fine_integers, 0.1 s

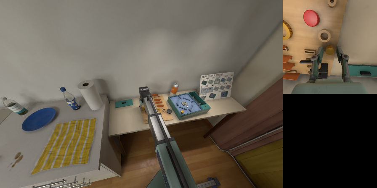R 405 633 44, 0 0 -100, -92 40 0, 40. Base. Camera 10 230 789, 48 53 -70, 74 -67 0
40500,63305,4361,17194,-26270,57,4048,0,0,0

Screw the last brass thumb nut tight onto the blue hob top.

40500,63304,4361,17186,-26275,57,55,-18,9,-1
